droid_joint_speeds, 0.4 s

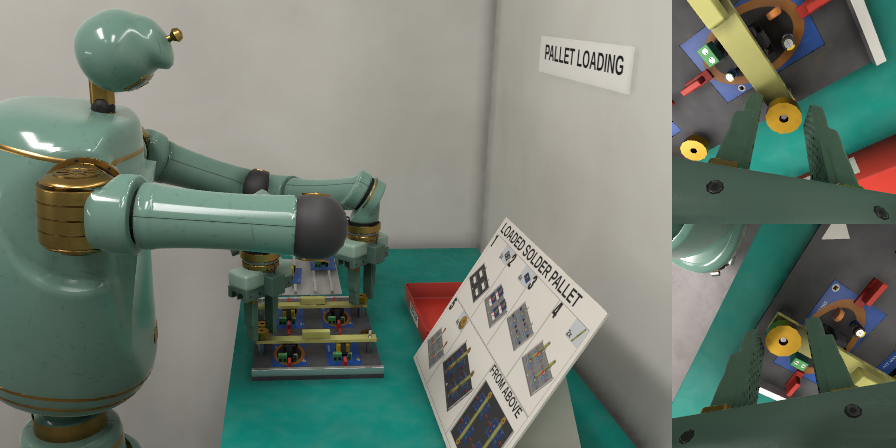R joints 98 14 -104 120 -128 94 129, 341 -13 56, 0 0 -100, 77 64 0, 34. L joints 74 23 -65 85 108 -126 -133, 549 128 55, 0 0 -100, 77 64 0, 34. Torso joints 266. Base. Camera 262 -1253 611, 16 95 -28, 99 -16 1

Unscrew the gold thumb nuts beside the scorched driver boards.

[0.04, -0.01, -0.04, 0.01, 0.02, -0.04, -0.19, 1.00, 0.01, 0.02, -0.03, 0.03, -0.02, 0.05, 0.25, 1.00, 0.000, 0.000, 0.000, 0.000]
